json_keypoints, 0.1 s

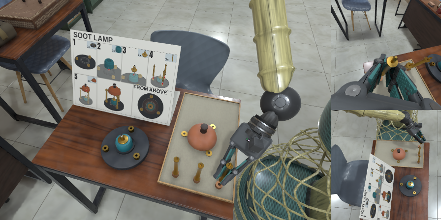R 429 346 126, 25 67 -70, 94 -35 0, 11. Camera 472 605 671, 28 -56 -78, -90 -44 -1
{"arm": {"points": [399.4, 265.7, 209.7, 414.6, 351.6, 125.9, 443.9, 340.7, 125.9]}}

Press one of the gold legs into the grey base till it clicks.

{"arm": {"points": [402.0, 289.3, 254.6, 431.3, 370.7, 170.8, 450.2, 361.1, 170.8]}}
